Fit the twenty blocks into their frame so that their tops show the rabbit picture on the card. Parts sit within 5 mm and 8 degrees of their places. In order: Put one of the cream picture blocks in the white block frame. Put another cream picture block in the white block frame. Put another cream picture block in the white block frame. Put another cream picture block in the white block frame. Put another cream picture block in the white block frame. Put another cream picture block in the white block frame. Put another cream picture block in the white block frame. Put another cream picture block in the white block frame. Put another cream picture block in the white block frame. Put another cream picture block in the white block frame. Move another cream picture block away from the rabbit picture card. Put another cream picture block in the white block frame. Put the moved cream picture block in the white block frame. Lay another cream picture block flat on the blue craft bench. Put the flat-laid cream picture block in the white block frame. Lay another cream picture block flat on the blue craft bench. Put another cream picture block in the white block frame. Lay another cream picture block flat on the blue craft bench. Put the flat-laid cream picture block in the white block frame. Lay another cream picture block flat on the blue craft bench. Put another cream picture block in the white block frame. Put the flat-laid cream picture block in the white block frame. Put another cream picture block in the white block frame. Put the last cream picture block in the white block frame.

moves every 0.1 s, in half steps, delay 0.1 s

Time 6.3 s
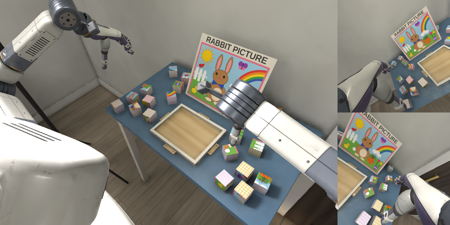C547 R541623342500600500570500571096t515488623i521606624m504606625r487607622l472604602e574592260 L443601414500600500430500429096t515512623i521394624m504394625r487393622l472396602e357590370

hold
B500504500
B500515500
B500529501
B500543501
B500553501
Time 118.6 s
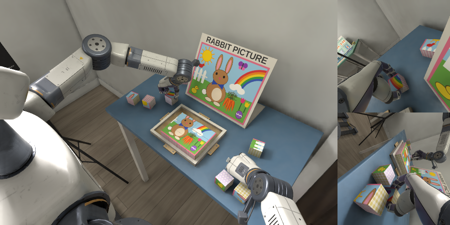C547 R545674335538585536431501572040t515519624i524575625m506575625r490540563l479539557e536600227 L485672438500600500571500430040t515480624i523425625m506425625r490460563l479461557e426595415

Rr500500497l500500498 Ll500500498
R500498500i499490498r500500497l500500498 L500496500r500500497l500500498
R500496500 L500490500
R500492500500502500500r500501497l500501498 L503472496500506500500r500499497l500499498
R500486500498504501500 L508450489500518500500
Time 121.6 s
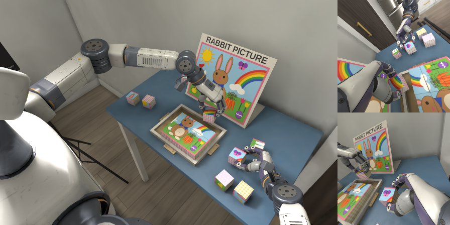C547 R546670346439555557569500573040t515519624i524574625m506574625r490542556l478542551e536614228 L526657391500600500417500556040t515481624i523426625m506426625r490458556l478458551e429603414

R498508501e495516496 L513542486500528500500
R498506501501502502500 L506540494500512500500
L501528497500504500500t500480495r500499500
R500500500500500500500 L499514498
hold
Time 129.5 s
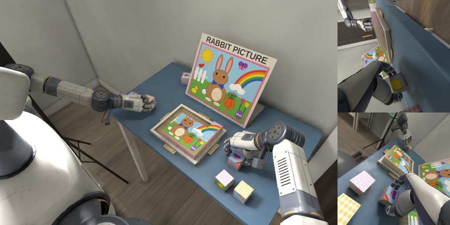C547 R544672348500600499428500569053t515513624i524580625m506580626r490541566l479539559e543619256 L455675431545550574414500552051t515486624i523420625m506420625r490460566l479461560e339616418

Rt500504500i500495500m500495500 Lt500496500i500504500m500505500
Rt500504500i500495500m500495500 Lt500496500i500504500
Rt500501500i500499500m500499500 Li500501500m500501500
Rt501509499i499497500m500497499r500500499l500500499 Lt501488498i500504500m500504499r500500498l500500498
Rt501517497i499494499m500494498r500500497l500500497 Lt501480496i499507499m500507498r500500497l501500497
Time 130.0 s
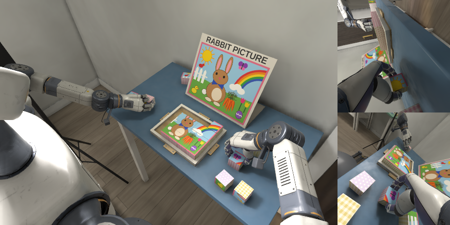C547 R544672348500600499428500569043t515517625i524574626m506575626r490541566l479539559e543619256 L455675431545550574414500552042t515482625i524425625m506425625r490460565l478461559e339616418

Rt502521496i499491498m500491497 Lt501480495i499509498m500509497
Rr500500497 Lt501480496i499512498m500512497r500500497l501499497
Rt502521496i499488498m499488497r500500497l501501498 Lr500500497
Rt501521495m499489497l501501498 L500502500l500500498
Rr500500497l501501498 Lt501479495r500500497l500500498
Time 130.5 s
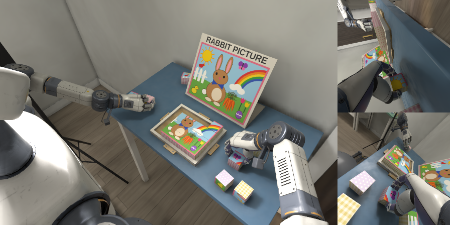C547 R544672348500600499428500569040t515519624i524573626m506574625r490540561l479540555e543619256 L455675431545550574414500552040t515481624i524426625m506426625r490460561l479460555e339616418

Ri499489498r500500497l500500498 L500500500
R500496500 L500496500i499510498m500510497r500499497l500499498
R498492501t502520496r500501497l500500498 L500490500498500501500
R495478507 L502478504495494503500l500499498
R490460519 L505464504486486507500r499499499e513470511
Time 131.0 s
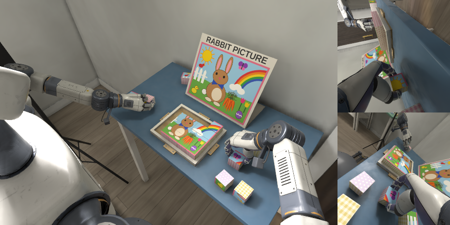C547 R543671349500600499428500569040t515519624i524573626m506574625r490541557l479540552e544618257 L455673431543551574414500551040t515481624i524426625m507426625r490459557l479459552e339615418

R482446539t501520496i499490498m500490497r500501499l500501499 L511462508473474512500
R469438562 L518468513457460518500
R459444585e504480572 L522482516441450522500r500499499
R451458603t501519496r499501499e500482590 L523488522429440520500
R445478610m500491498e493488599 L522494525422436512500
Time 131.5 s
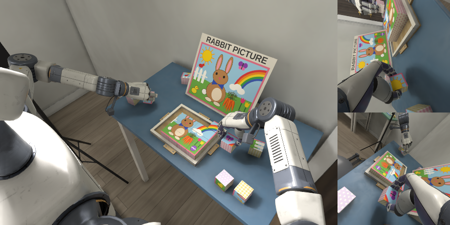C547 R537658362500600499428500569040t515519624i524573626m506574625r490542557l478541551e545615266 L458668434515577561403501523040t515481624i524426625m507426625r490458556l478459552e347609423

R442490612503502501500e486498602 L520494525420434504500
R442496612e479500602 L519494526420434495500
R445498606e474498600 L517496527422434485500
R451500596e470498593 L512500527423434475500
R460504578e471500574 L510502527429434468500
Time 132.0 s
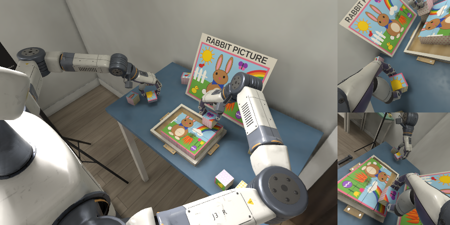C547 R522656391499600500428500570040t515519624i524573626m507574626r490543556l478541551e539613296 L462668438503600495407500462040t515481624i524426625m507426625r490458556l478459551e357606426

R472514553t501518496i499491498m499491497e478502552 L506502524438440465500
R484524529e485512528 L505502518450448465500
R495534512e492516511 L504504512467462472500
R499540503 L501510506482478483500
R502534499t502521495i499490498m500490497 L501512502492490493500
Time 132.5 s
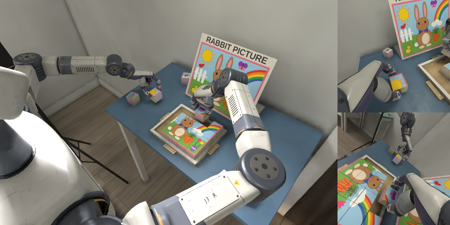C547 R518663399499600500428499570040t515519624i524573625m506573625r490543556l478541551e536616304 L465669441534587466429500430040t515481624i524426625m507426625r490458556l478459551e351610424

R500522500 L500510500
R500512500
L500502500
Rt502521495
hold
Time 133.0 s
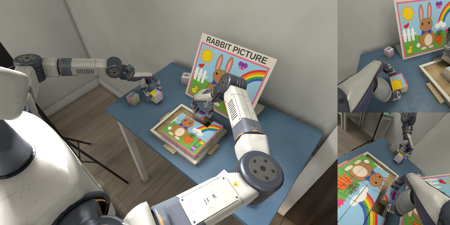C547 R518666399499600500428499570040t515519624i524573625m507573625r490543556l478541551e535618303 L465670442536587465430500428040t515481624i524426625m507426625r490458556l478459551e351611424

hold
R497500490 L500510500
R493500483498502501500 L499518503497500499500
R492502481496502502500 L498520501496500500500
R493502486 L500516500t502479496r500499499
R494504494 L500512500
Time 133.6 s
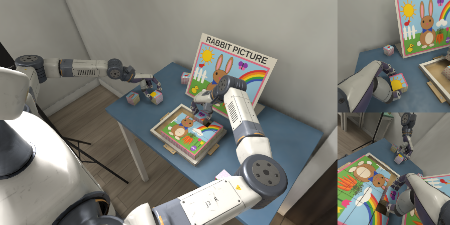C547 R517666396499600499429500570040t515519624i524573625m507573625r490543556l478541551e536618301 L465673442536586463430498428040t515481624i524426625m507426625r490458556l478459551e352612424

R499504498 L498510501
R500510500
R501514502 Lt502480495
R501518502
R501518502 Lt502481496i499509498m499509497
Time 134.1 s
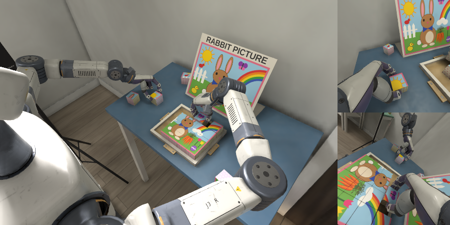C547 R517668396499600499429500570040t515519624i524573625m507573625r490543556l478541551e536619301 L465674442536586463430499428040t516481625i524426625m507426625r490457556l478459551e352612424

R500514500 L500502500
R500510500 Lt502479495i499510498m499510497
hold
Lt501479495
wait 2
Rt501511498i500495499m500495499 Lt501489498i500505499m500505499
Rt500499500i500499500m500499500 Lt501500500i500500501m500501500
Rt500498500i500502500m500502500 Lt500502500i500498500m500498500
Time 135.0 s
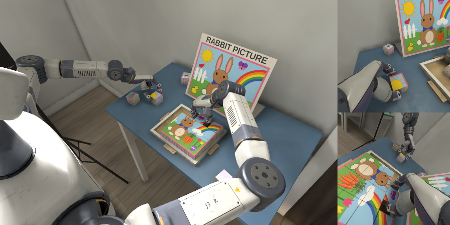C547 R517671396499600499429500570042t515517624i524574626m507574626r490543556l478541551e536621301 L465674442536586463430499428042t516482625i524425626m506426625r490457556l478459551e352612424

Rt500496500i500504500m500504500 Lt500504500i500496500m500496500
Rt500494500i500508500m500508500r500499502l500499502 Lt499506500i500493499m500493500r500501502l500501502
R500500500m500506500r501497503l500499504 Lr500503503l500501504
Rt500498500i500503500r500498506l500499503 Lt499503500i500497500m500497500r500502506l500501503
Rr500499504l501499505 Lt499500500r500501504l501501505
Rr500500503l501499504 Ll501501504
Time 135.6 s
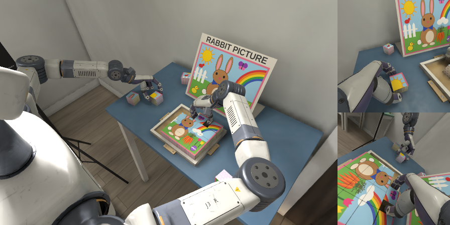C547 R517671396499600499429500570055t515511624i524581626m507581626r490540560l478540554e536621301 L465675442536586463430498428055t516488625i524418625m506419625r490459559l478460554e352612424

Rr500500502l501499504 Lr500500502l501501504
R498498501493500495500r500500502l500500502 Lr500500502l500500502
R497496504482500483500r500500502 Lr500500502
R493492508474500473500r500500502l500500501 L500498500r500500502l500500501
R493490508469498467500r500500502 L498496501r500500502
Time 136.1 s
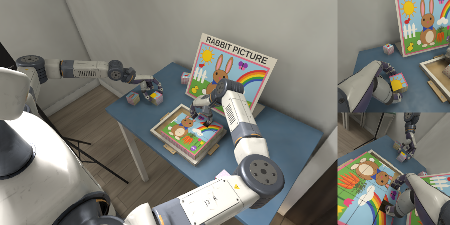C547 R517671396503600494429507570054t515512624i524581626m507582626r490540564l478539559e535619303 L465675442536586463430498428054t515488625i524419625m506419625r490459563l478461559e352612424

R498492501472500472500e477454551 L499488503500502500500r500500502
R509496491484500483500 L499478503501504502500
R517498482 L497470504504508503500
R522500477 L496464505505514504500
R521500480 L492462506507524505500
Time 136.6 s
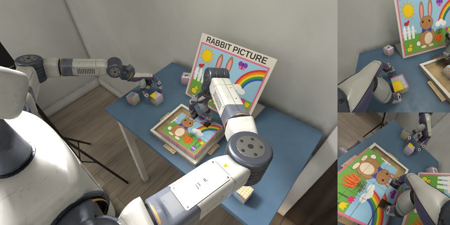C547 R518669395521595477432531567054t515512624i524581626m507582626r490540566l478539560e532611311 L464671442534586463428498430054t515488625i524419625m506419625r490459566l478461560e352611424

R517502484 L488466511508532507500
R509500491 L484474513511538508500
R506500494 L483484511514542509500
R502498499 L480492509517548507500
R494496506 L476496506517550507500
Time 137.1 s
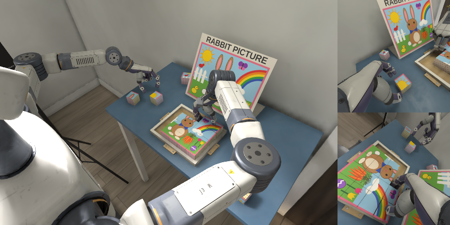C547 R521669391521595477432531566055t515512624i524581626m507582626r490540566l478539560e534611308 L460664445517592464411499455054t515488625i524419625m506419625r490459566l478461560e353610425

R491492509 L472498506519550506500
R494486506 L468500503521552505500e503494501
R498476501 L466500500522552502500
R499462498 L464498496521552500500
R502460490502500499500 L460498494520554499500
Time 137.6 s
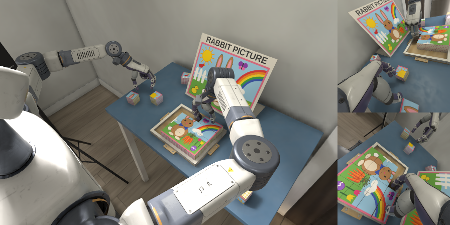C547 R520665392521595477432531567055t515512624i524581626m507582626r490540566l478539560e534609308 L452663446500597477400499497054t515488625i524419625m506419625r490459566l478461560e354610425

R500468475506500499500 L457500491519554497500
R504482448512500496500 L457500491520552494500
R507492415521500493500e548494386 L457500487520550494500
R509498384529500491500e552498341 L461498487515544494500
R506500366534500491500 L468500487512536496500
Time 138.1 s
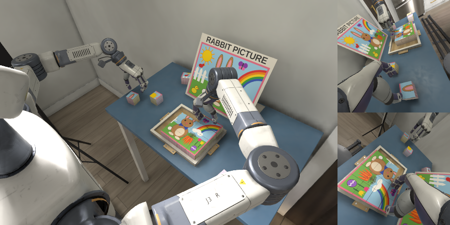C547 R521660381525596487433526570055t515512624i524581626m507582626r490540566l478539560e543606287 L441664444497600494408500540054t515488625i524419625m506419625r490459566l478461560e349610423

R504500358536502490500 L476504490509526495500
R504500358536502488500 L483506493505516497500
R504502358536502488500 L489508497502508499500
R505502359535504486500 L496508500500504500500
R506504370532506488500 L500508500
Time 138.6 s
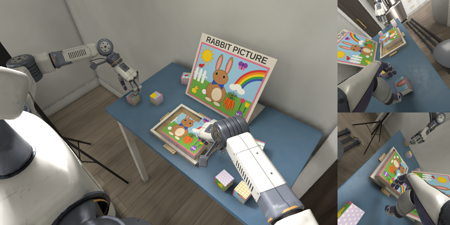C547 R523660347535592517436510576054t515512624i524581626m507582626r490540566l478539560e541609238 L437665443500600500416500555054t515488625i524419625m506419625r490459566l478461560e347610422

R505508391526506489500 L500506500
R504516423519504492500
R502524456511502494500
R501526481
R502520495 L501502502
